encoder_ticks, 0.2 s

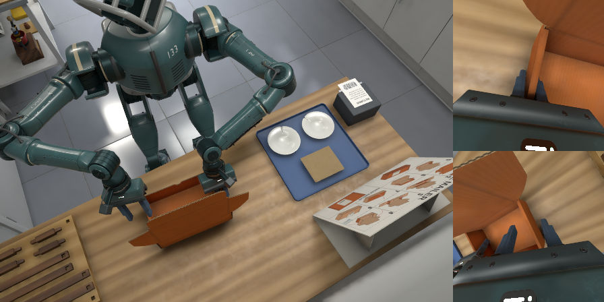R joints 103 49 -94 105 -97 76 -108, 529 -193 141, 41 10 -91, -21 -96 -19, 50. L joints 98 23 -109 98 -114 68 -94, 537 64 21, 47 2 -88, 5 -100 1, 13. Torso joints 261. Base. Camera 910 -34 1121, -44 14 -89, 36 93 -3
3222,2606,983,3246,942,2912,823,50,3160,2307,805,3168,750,2825,982,13,261,0,0,2048

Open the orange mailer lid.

3235,2616,1026,3175,1055,2954,903,50,3156,2307,794,3175,716,2821,1003,14,261,0,0,2048
